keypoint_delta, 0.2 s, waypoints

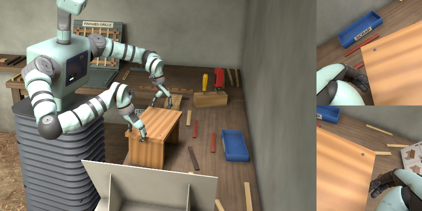R -78 730 1327, -9 93 35, 75 29 -59, 54, tips 13 6 105, 18 73 105, 3 73 105. L 21 729 1597, -35 91 -21, -93 -36 2, 55, tips 13 -5 105, 17 -72 105, 3 -73 105. Base. Camera 893, 1 41 91, 100 -2 0

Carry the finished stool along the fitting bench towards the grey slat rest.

R501500507510502492490494514t500500500i507486499m501500500 L496499493510503500482493496t500500500i508515498m500500500 B501496500
